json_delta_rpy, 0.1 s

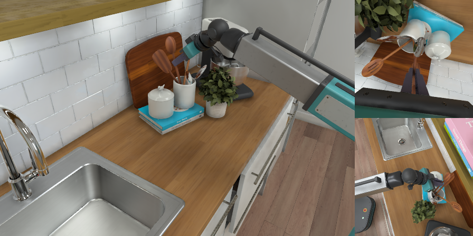R 942 286 270, 74 16 -65, -35 92 -17, 10. Camera 7 829 692, 72 -43 -55, -49 -87 3

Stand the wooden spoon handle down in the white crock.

{"arm": {"position": {"x": 0.0, "y": 0.0, "z": -2.5}, "rotation": {"roll": -0.2, "pitch": -0.1, "yaw": 0.0}, "grip": 0.00}}
